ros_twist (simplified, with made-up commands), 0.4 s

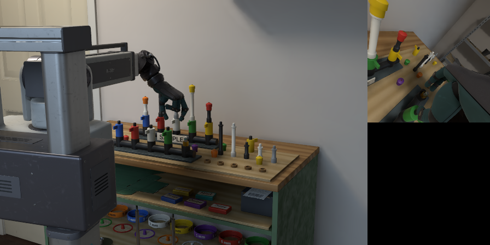R 577 -134 998, 1 0 -100, 7 -100 0, 43, tips 15 18 121, 24 77 123, 6 76 123, -8 31 77, -18 32 69. Base. Camera -1056 -755 1384, 92 33 -23, 33 -94 -1

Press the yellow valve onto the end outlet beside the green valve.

twist: {linear: {x: 0.042, y: -0.081, z: 0.017}, angular: {x: 0.01, y: 0.00, z: 0.71}}
gripper: {position: 0.044}
thumb: {thumb_x: 0.000, thumb_y: 0.000, thumb_z: 0.000}
index: {index_x: 0.000, index_y: 0.000, index_z: 0.000}
middle: {middle_x: 0.000, middle_y: 0.000, middle_z: 0.000}
ring: {ring_x: 0.000, ring_y: 0.000, ring_z: 0.000}
little: {little_x: 0.000, little_y: 0.003, little_z: 0.003}
cmd_vel: {linear: {x: 0.000, y: 0.000}, angular: {z: 0.000}}
